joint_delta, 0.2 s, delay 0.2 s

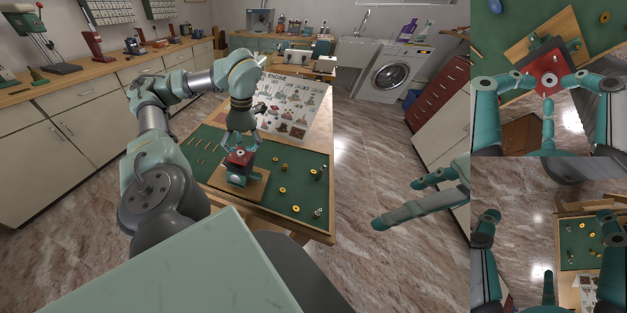R joints 111 14 -76 104 -111 128 140, 383 -3 292, 0 0 -100, 0 100 0, 142, tips 0 -82 147, 71 41 147, -71 41 147. L joints 103 87 -82 132 -122 132 -57, 291 404 182, 0 -2 -100, 56 -83 1, 38, tips 0 27 133, 23 -14 133, -23 -13 133. Torso joints 280. Base. Head 59 45. Camera 67 72 539, 37 61 -70, 85 -52 0

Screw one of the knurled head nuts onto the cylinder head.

L507496507495497520489501t500501501i501500501m499499501 B500500500
